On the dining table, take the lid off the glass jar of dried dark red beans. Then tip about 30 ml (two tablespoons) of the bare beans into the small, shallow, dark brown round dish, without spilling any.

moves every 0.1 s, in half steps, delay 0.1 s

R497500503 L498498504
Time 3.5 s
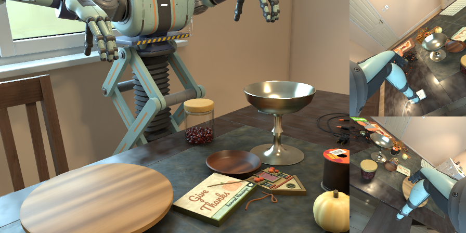C519 R457537476500600501566501424096t515488623i521606624m504606625r487607622e369493540 L561525532501600500434500575096t515512623i521394624m504394625r487393622e593479619

R500504503503498497500 L494500500
R504512504507498493500 L488504492499500501500
R511522503513498488500 L477508483
R520534504519494483500 L470512476497498503500
R528542502524492479500 L464516468496498504500
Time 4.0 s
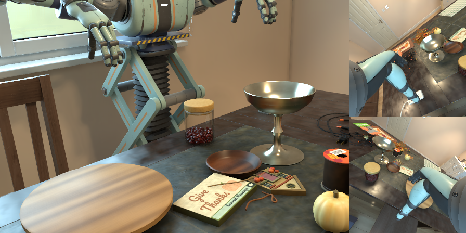C519 R460540477506599508567502426096t515488623i521606624m504606625r487607622e369494539 L558527529500600500434500575096t515512623i521394624m504394625r487393622e592479616

R535542501527494476500 L455520462494498505500
R540542497527494476500 L451522458494498505500
R542542493526494475500 L451524458494498505500e469522453
R545542490526494475500 L451524458493498507500
R547540490527494476500 L453526459494498508500
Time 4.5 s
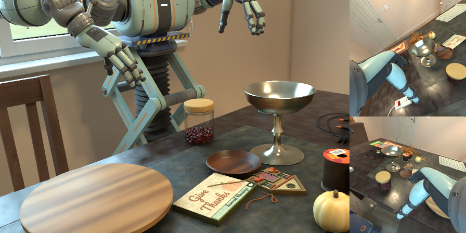C519 R472552476526591533572505431096t515488623i521606624m504606625r487607622e374503531 L546533518495600494432501574096t515512623i521394624m504394625r487393622e585483606

R549540489527494476500 L453528459494498508500
R550542487527494476500 L453530459493498507500
R552542486527494476500 L454532460491498508500
R552542486526496475500 L454532460491498508500
R550542487526496475500 L457534461491496508500
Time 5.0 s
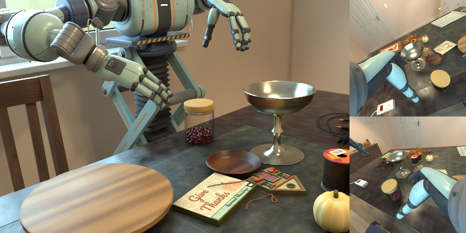C519 R487563473542571557577505436096t515488623i521606624m504606625r487607622e385520520 L534541506488599488431500572096t515512623i521394624m504394625r487393622e577489595

R549542489526496475500 L457536463490496509500e474560467
R546546491527494476500 L459540466489496512500e476564470
R541546495525496477500 L464544468489496512500e480560478
R537546499524496476500 L470542473490498509500e481550482
R528546502524496476500 L476538482491498508500e487544488
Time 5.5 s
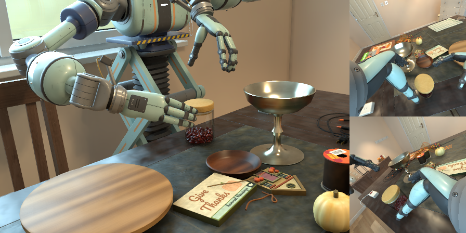C519 R500574471553544573580503441096t515488623i521606624m504606625r487607622e401540514 L523552495479595479429500570096t515512623i521394624m504394625r487393622e569501587

R519542507521496481500 L484532488494498505500
R511528509515498487500e564548502 L489522494
R502518509507500493500 L494514500e493528495
R498506507503500497500 Le497526497
hold
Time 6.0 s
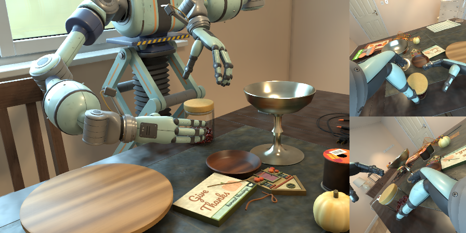C519 R504583472555525579582500443096t515488623i521606624m504606625r487607622e413554515 L520559492476594475428500570096t515512623i521394624m504394625r487393622e567508585

hold
L498504504
hold
hold
R496494504 L496496504
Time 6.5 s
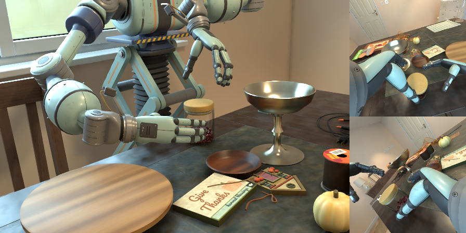C519 R504582472555525579582500443096t515488623i521606624m504606625r487607622e414553515 L520559492476594475428500570096t515512623i521394624m504394625r487393622e567509585

R496494504
hold
hold
R498500504
R506502513 L496506501
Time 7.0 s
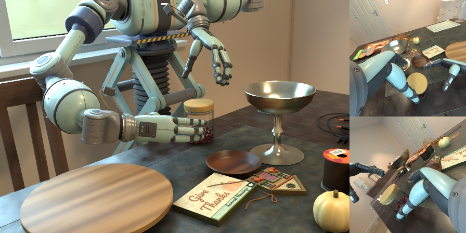C519 R504582472555525579582500443096t515488623i521606624m504606625r487607622e413553515 L519559492476594475428500570096t515512623i521394624m504394625r487393622e567509585

R515506526 L493518498
R527512540 L490534495e484540491
R535518552 L488544492e482556492
R539520556 L488550489
R538520555 L488550489t500499501i500501501m500502500r500502500
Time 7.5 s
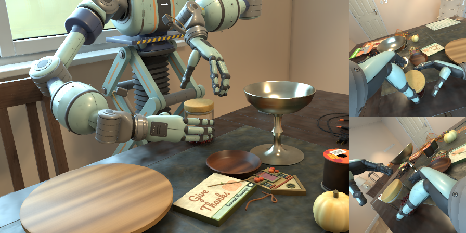C519 R511586481555525579582500443096t515488623i521606624m504606625r487607622e412555517 L517567490476594476428500570096t515512623i521394624m504394625r487393622e565515584

R530510543 L491534492t500496501i500504501m500505500r500505500
R521510532 L490524498t500485503i500508502e482534495
R510504518 L496512501t500497501i500502501
hold
Lt500505499
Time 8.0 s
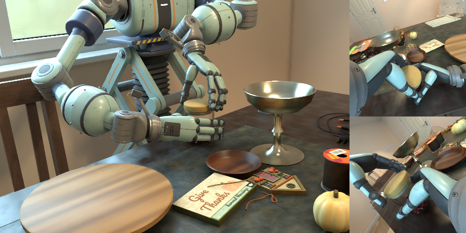C519 R518588489555525579582500443096t515488623i521606624m504606625r487607622e411559519 L516574488476594475428500570090t515504625i521399626m504399625r488398622e561523583

R497498503t500502501i500499501m500498500r500498500 Lt500500499i500501500m500502500r500502500
Rt500505501i500495501m500495500r500495500 Lt500496500i500503500m500505500r500505500
Rt500504501 Lt500495500i500503500m500505500r500505500
Rt500504501i500494501m500495500r500495500 Lt500495500i500504500m500505500r500505500
Rt500506500i500494500m500495500r500495500 Lt500496500i500504500m500505500r500505500
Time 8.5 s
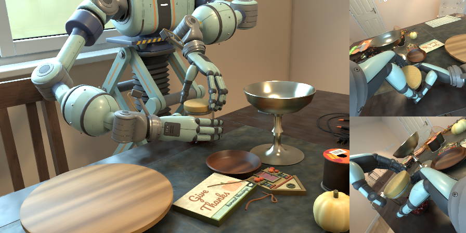C519 R517588489555525579582500443094t515492624i521601625m504602625r488602622e411559519 L516574488476594475428500570085t515503625i521402626m504403625r488403622e561523583

Rm500495500r500495500 Lt500496500m500505500r500505500
Ri500496500m500495500r500495500 Lt500496500i500503500m499500500r500505500
Rt500505500i500495500m500495500r500495500 Lt500495500i500503500m500499500r500505500
Rt500501500i500495500m500495500r500495500 Lt500496500i500499500r500505500
Ri500495500m500495500r500495500 Lt500496500r500505500
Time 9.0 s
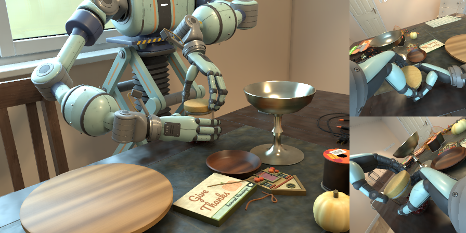C519 R517588489555525579582500443079t515499624i521592625m504594625r488594622e411559519 L516574488476594475428500570077t515497624i521405626m504404625r488410621e561523583

Rt500499500i500495500m500495500r500495500 Lt501480499i500512501m500507500r500499500
Ri500495500m500495500r500495500 Lt502458492i499527499m500515499r500499500
Ri500495500m500495500r500495500 Lt505442482i499538497m500521498r500501500
Ri500501500m500495500r500501500 Lr500505500
Rt500503501i500499500m499500500r499500500 Lt505442480i499538495m501522497r500509500
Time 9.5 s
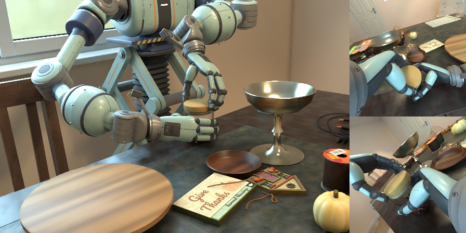C519 R517588488555525579582500443075t515497624i521587625m504588625r488588622e412559519 L516574488476594475428500570072t515493625i521406626m503406625r487411621e561523583

Rt501526500i500487499m500495499r500497500 Li499539495
Rt502549494i499474497m500488498r500494500 Lt505442479r501508500
Rt505563484i499465493m501481496r501491500 Lr501504500
Rt504559484r501490500
Rt504559483i499463492m501478496
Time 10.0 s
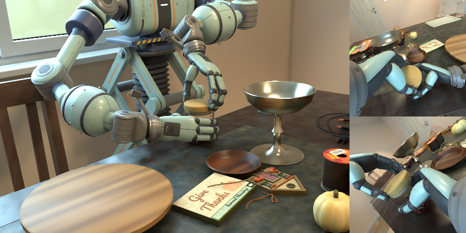C519 R517588489555525579582500443068t516504624i521587625m504588625r487589622e411559519 L516574488476594475428500570071t517492625i521406626m503406625r487414622e561523583

Rt504557484i500462492
hold
hold
R500498503 L497494503t502442479r501505500
R500500503 L497490503
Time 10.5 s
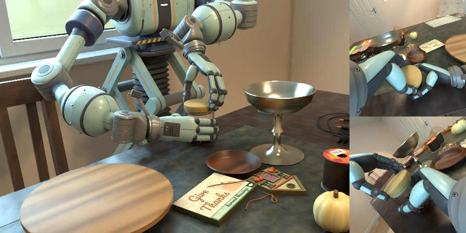C519 R517589489556525579582500443068t516504624i522586625m505588625r488589622e411559520 L516574488476594475428500569071t517492625i521406626m503406625r487413622e561523583

L496484504
L496478504
L496470504r501508499
L497468505
L500466503r501506500
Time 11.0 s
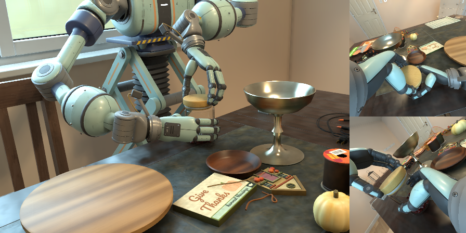C519 R518589489556525579582500443068t517504624i522586625m505588625r488589622e412559520 L515570488476594475428500570071t515493625i521406626m503406625r487414622e561521583

L500462503r501503500
L500468503
L500476503r501506500
L500486503r501508500
hold
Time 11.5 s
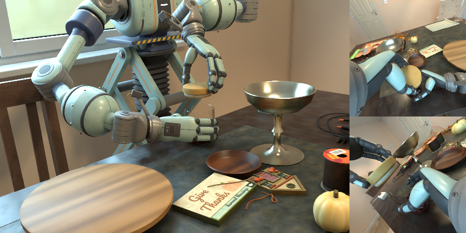C519 R518589489555525579582500443068t517504624i522586625m505587625r488589622e412559519 L516562488476594475428500570071t515493625i521406626m504406625r487413622e562518583

Lr501506500
hold
hold
hold
hold
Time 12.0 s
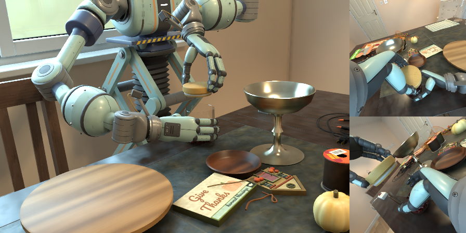C519 R517589489555525579582500443068t517504624i522586625m505587625r488589622e412559519 L516562488476594475428500570071t515493625i521406626m504406625r487413622e562517583

L500500503
hold
hold
hold
L512498511
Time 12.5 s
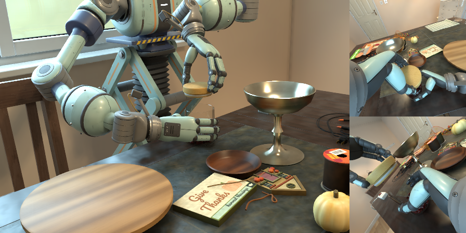C519 R517589489555525579582500443068t517504624i522586625m505587625r488589622e412559519 L516562488476594475428500570071t515493625i521406626m504406625r487413622e562517583

R497498503 L527496521e528502513
R499488501 L548494535e551500527
R497474497499502501500 L565492546e566500538
R494450484491508502500 L575498554e572508548
R488432468481512506500 L575504557e571510552
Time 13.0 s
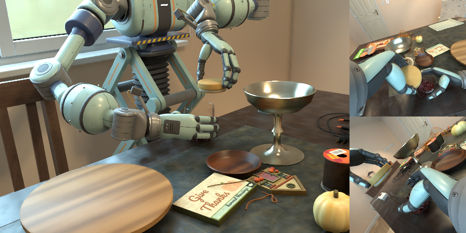C519 R517586488556527578581500442068t516504624i522586625m505588625r488589622e411558519 L528562496476594475428500569071t515493625i521406626m504406625r487413622e573516589

R484436458475516508500 L568530552e561526553
R483454454475518511500 L557558543t502454489i499530498m501517499r501504500e546540545
R486464448474520513500 L538574528t500484499i500510501m500506500r501501500e525546531
R487480453472520514500 L524594521t500501500i500499500m500499500r500499500e510558520
R490480455472520514500 L513588512e499552511
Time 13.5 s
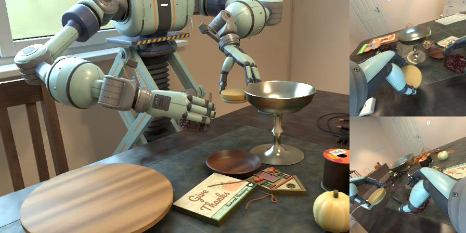C519 R515575474563549561572493431067t516505624i522586625m505587625r488589622e403546516 L543576507476594476428500570073t515494625i522406626m504406625r487413622e588523602

R491486457474520515500 L512584511i500499500m500499500r500499500e495552510
R493490458475522517500 L505566509t501485499i499504500m500502500r501497500e491544505
R493494458475522517500 L501546504t502465495i499516501m501509500e489532499
R495496459475520520500 L499528501t504447485i499529500m501516499r501500500e489516494
R498498462476520521500 L497516503t503454488i499528500m501515499r500505500e492514497
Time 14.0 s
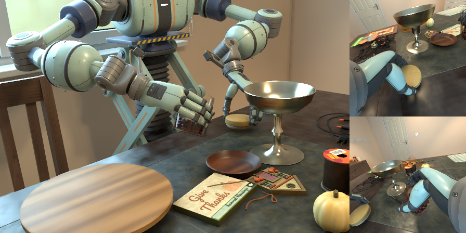C519 R513574461563570534559486421067t516505624i522586625m505587625r488589622e400537513 L546594508476594476428500570073t515492624i521404625m504404625r488410622e588534605

R499500463478520520500 L497504503t501486499i499509501m500506500r500502500e493508495
R499502466478520520500 Lt500503500i499500500m499500500r499500500
R500504467479522521500 Lt500504500r500499500
R502504466480522523500 Li500499500m500499500r500498500
R503508468480522526500 Lt500501500i500499500m501498500
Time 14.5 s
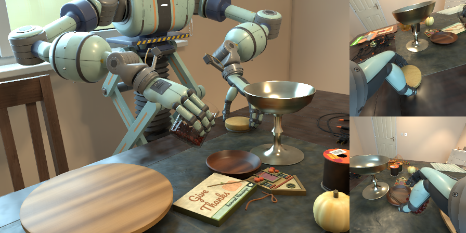C519 R513576448550587506546479414067t516505624i522586625m505587625r488589622e405533510 L545595508476594476428500570077t515495624i521403625m503403625r487410622e587535604

R503510470480522526500 Lt500503500i500497500m501496500r500496500
R504510472482522524500 Lt500508500i500494500m500494500r500492500
R506510473483520526500 Lt500513500i500492499m500492500r500489500
R506512476484520525500 Lt500512499i500495499r500491500
R505512482487520525500e570514486
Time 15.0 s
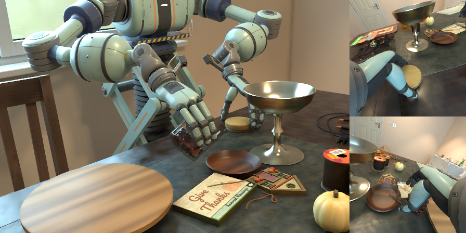C519 R514580440530594485535475410067t516505624i522586625m505587625r488589622e413536507 L545595508476594476428500570096t515506625i521395624m504395625r487400622e587535604

R502510487490516519500e563510487 Li500501500m501500500
R502504493492510515500 Li500502501m500502500
R499502499
Lm500502500
hold
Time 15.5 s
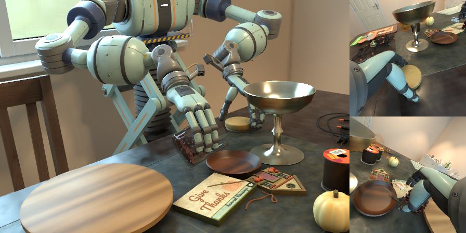C519 R515583436515596477529473408067t517505624i522586625m505587625r488589622e422538506 L545595508476594476428500570096t515510623i521396625m504395625r487397622e587535604

hold
hold
hold
R498496504
hold
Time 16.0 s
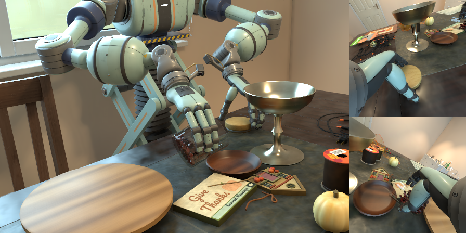C519 R515583436515596477529473408067t517505624i522586625m505587625r488589622e422538506 L545595508476594476428500570096t515510623i521396625m504396625r487397622e587535604

Rt502557484i498463492r501490499
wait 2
R498498504497500505500 L498486504t500501500i500499500m500499500r501497500
R500504503494500511500 L498470504t500502499i500498499m500498500
R504508502493498517500 L498448504r500497500
R506512500490498522500 L497434505m500498500
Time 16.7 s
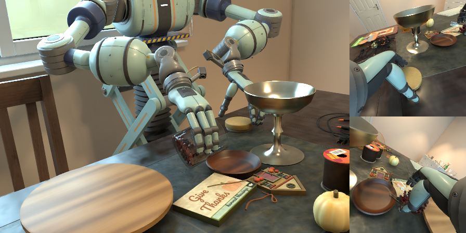C519 R515584436510596474531472409067t516505624i521586625m504587625r488588622e423538505 L546591508476594476428500570096t515511623i521397625m504395625r488394622e588534605

R505508503489500526500 L501422516t500501500e511460501
R508504506487500528500 L503418527e519454510
R509498508489500526500 L507416547e527460524
R508498509490500522500 L509420564e533462535
R504492507492500518500 L512420570
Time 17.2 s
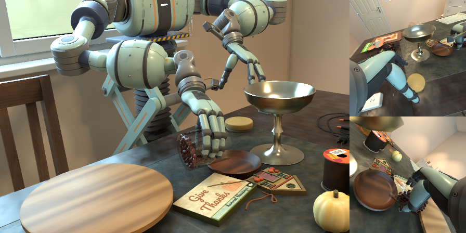C519 R516586436488593465538472412067t517505624i521586625m504587625r488588622e432539504 L547570515476594475428500570096t515512623i521399626m504394625r487393622e593523608

R500496506495500512500 L510424574
R494488500495500510500 L509422570
R490494501495500510500 L510432566
R508492509495500510500t504561480i499462491m500478495r500491500e541498501 L508446551e518472535
R525492516495500510500e555498502 L504464534500500500500
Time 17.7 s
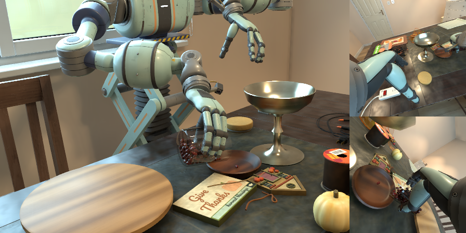C519 R516586436478589460541472413067t517505624i521586625m504587625r488588622e435539504 L551551533476594475428500569096t515512623i521399626m504394625r487393622e602512620

R509492508495500510500 L500482518
R485498498498500510500 L500496508
R496494501497500508500t503561479i499460490m500476495r500492499 L497498503
R518492511497500508500
R508492509
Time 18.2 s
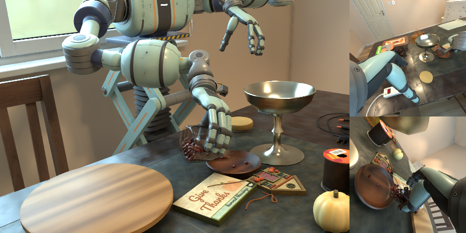C519 R518585437470586457544473414066t518505624i522586625m504587625r487588622e439538504 L551548536476594475428500569096t515512623i521399626m504394625r487393622e604508624

R485494498498500504500
R492496500499500501500
R515496511
R512496511
R494494502
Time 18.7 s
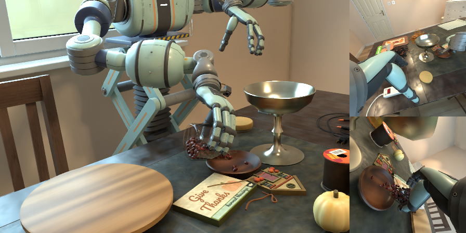C519 R520585438469584457545473415066t518505624i522586625m504587626r487589622e442539504 L551548536476594475428500569096t515512623i521399626m504394625r487393622e604508624

R489496499
R492496500
hold
hold
hold
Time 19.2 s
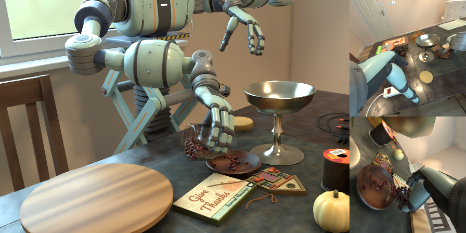C519 R518585437468584457545473415066t518505624i522586625m504587626r487589622e441539504 L551548536476594475428500569096t515512623i521399626m504394625r487393622e604508624

hold
hold
L496496504
hold
hold
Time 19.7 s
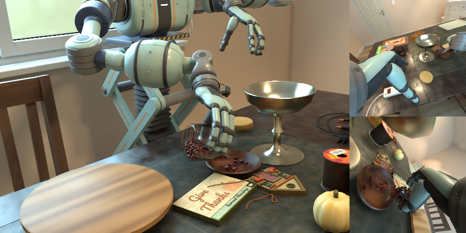C519 R518585437468584457545473415066t518505624i522586625m504587626r487589622e441539504 L551548536476594475428500569096t515512623i521399626m504394625r487393622e604508624

hold
hold
hold
hold
R490494501
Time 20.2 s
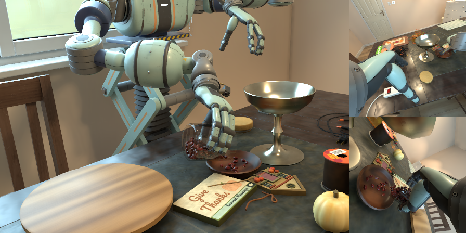C519 R518585437468584457545473415066t518505624i522586625m504587626r487589622e441539504 L551548536476594475428500569096t515512623i521399626m504394625r487393622e604508623

R486494499500500503500
R504496507
R523496514497500503500
R508494506
R480494496
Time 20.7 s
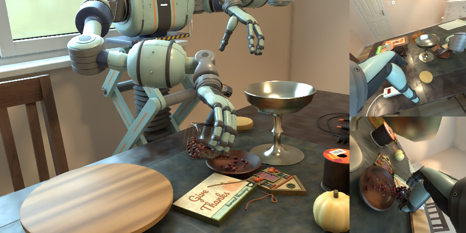C519 R520585438467583456545473415066t518505624i522586625m504587626r487589622e443539504 L551548536476594475428500569096t515512623i521399626m504394625r487393622e604508623

R490494501
R515496511e540500502 L494498502
R514496509
R496494501
R489494499
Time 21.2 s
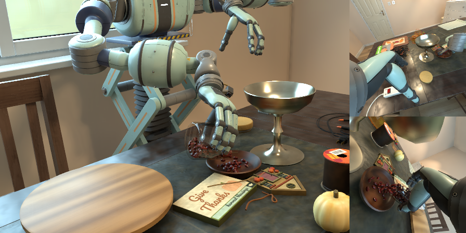C519 R520585438467583456545473415066t518505624i522586625m504587626r487589621e443539504 L551548536476594475428500569096t515512623i521399626m504394625r487393622e604508623

hold
R496496504
hold
hold
hold
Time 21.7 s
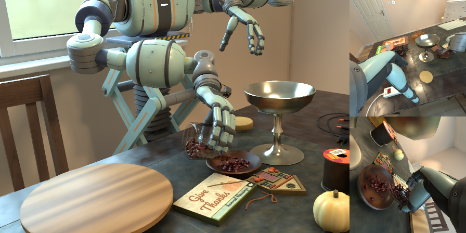C519 R519585437467583456545473415066t518505624i522586625m504587626r487589621e442539504 L551548536476594475428500569096t515512623i521399626m504394625r487393622e604508623

hold
R497494503
hold
hold
hold
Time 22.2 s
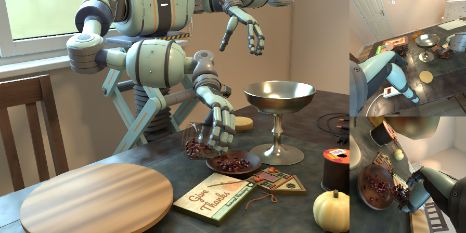C519 R518585437467583456545473415066t518505624i522586625m504587626r487589622e442538504 L551548536476594475428500569096t515512623i521399626m504394625r487393622e604508623

R490496501
R486496499
R502496506
R522494513
R505494506
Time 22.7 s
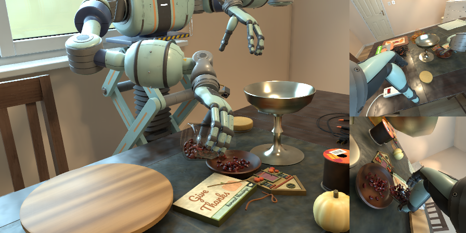C519 R518585437467583456545473415066t518505624i522586625m504587626r487589622e441539504 L551548536476594475428500569096t515512623i521399626m504394625r487393622e604508623

R480494496
R490496501
R515496511
R515496511
R496496501
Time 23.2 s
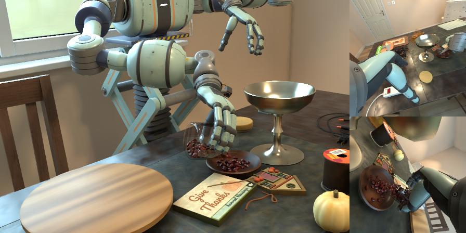C519 R520585438467583456545473415066t518505624i522586625m504587626r487589621e443539504 L551548536476594475428500569096t515512623i521399626m504394625r487393622e604508623

R487496498
hold
hold
hold
hold
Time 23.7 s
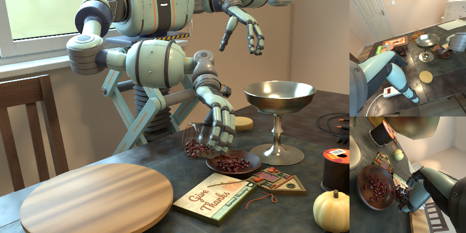C519 R518585437467583456545473415066t518505624i522586625m504587626r487589621e442539504 L551548536476594475428500569096t515512623i521399626m504394625r487393622e604508623

hold
hold
R496494504
R490494501
R486496499500500503500
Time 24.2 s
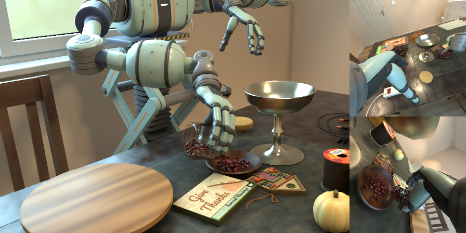C519 R518584437467583456545473415066t518505624i522586625m504587626r487589621e441539504 L551548536476594475428500569096t515512623i521399626m504394625r487393622e604508623

R502496506
R522496513
R505494506
R480494496e507498499
R490496501e518498500
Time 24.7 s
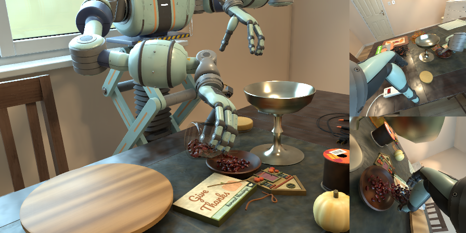C519 R519584437466583456545473415066t518505624i522586625m504587626r487589621e443539504 L551548536476594475428500569096t515512623i521399626m504394625r487393622e604508623

R516496512e540500502
R514494509e535504503
R496494501e518504502
R487496498
hold
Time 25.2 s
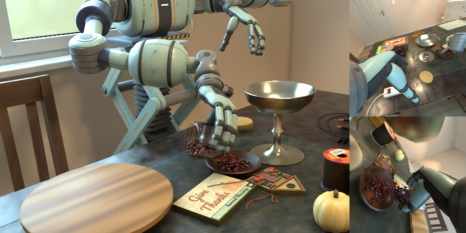C519 R519585437466583456545473415066t518505624i522586625m504587626r487589621e443538504 L551548536476594475428500569096t515512623i521399626m504394625r487393622e604508623

hold
hold
hold
hold
hold
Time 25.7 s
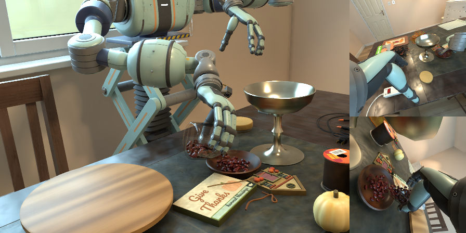C519 R519585437466583456545473415066t518505624i522586625m504587626r487589621e443538504 L551548536476594475428500569096t515512623i521399626m504394625r487393622e604508623

hold
hold
R490496501
R486496499
R502496506499500501500
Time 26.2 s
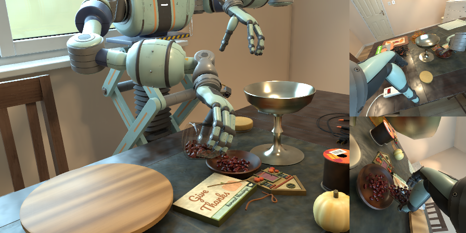C519 R518585437466583456545473415066t518505624i522586625m504587626r487589621e442538504 L551548536476594475428500569096t515512623i521399626m504394625r487393622e604508623

R520494514
R505494506
R480494496
R490496501
R515496511
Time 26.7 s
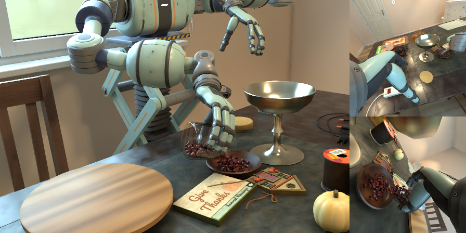C519 R517584437465582455546473415066t518505624i522586625m504587626r487589621e442539504 L551548536476594475428500569096t515512623i521399626m504394625r487393622e604508623

R514494509
R496494501
hold
hold
R496496504
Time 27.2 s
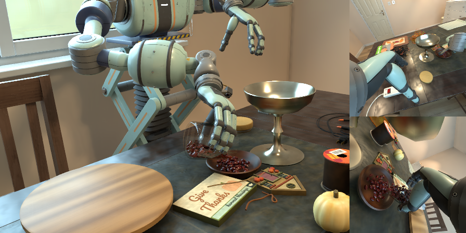C519 R519584437465582455546473415066t518505624i522586625m504587626r487589621e443539504 L551548536476594475428500569096t515512623i521399626m504394625r487393622e604508623

R498496504
hold
hold
hold
R494496502503500495500
